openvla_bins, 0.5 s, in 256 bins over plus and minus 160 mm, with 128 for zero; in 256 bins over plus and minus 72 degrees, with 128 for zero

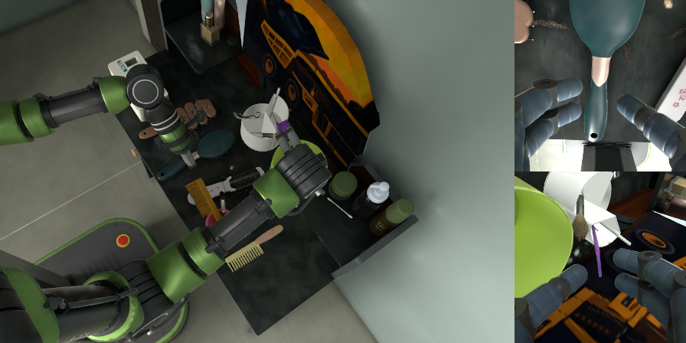R 75 -64 937, -16 -51 84, -48 -70 -52, 22, tips 0 -20 146, 12 19 146, -12 19 146. L -178 -47 1038, 4 30 95, 53 80 -28, 29, tips 0 23 145, 12 -23 146, -12 -23 146. Base. Camera 1030, 8 -37 -92

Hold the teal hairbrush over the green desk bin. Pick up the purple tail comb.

125 116 150 128 128 128 29 128 130 128 128 126 128 128 126 128 129 137 157 128 128 128 56 128 134 130 128 125 130 128 125 130 128 128 128
